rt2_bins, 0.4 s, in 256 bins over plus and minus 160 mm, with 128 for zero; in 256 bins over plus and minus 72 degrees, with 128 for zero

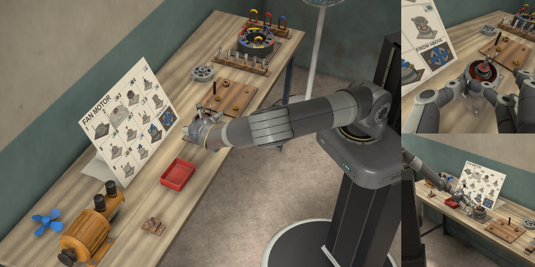R 405 -457 84, -19 -81 -56, -98 20 4, 6, tips 0 -16 175, 30 98 175, 0 14 178, -30 102 174. Base. Camera 1038 910 1442, -31 -66 -68, -90 43 -1

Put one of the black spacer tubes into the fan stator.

0 128 128 125 128 128 128 255 128 127 128 128 128 128 128 130 129 128 127 129 128 128 128
